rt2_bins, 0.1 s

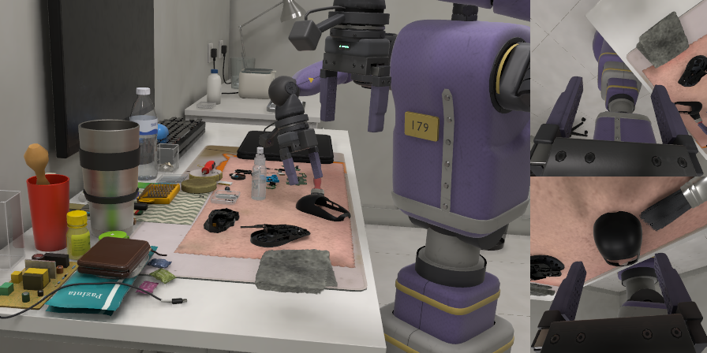R 79 -306 822, -5 39 -92, -99 -13 0, 68. L 360 57 1025, 0 0 -100, 0 -100 0, 68. Camera 892 536 1145, -62 -74 -27, -77 63 4

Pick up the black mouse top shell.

0 128 128 127 128 128 128 0 128 128 128 128 128 128 0
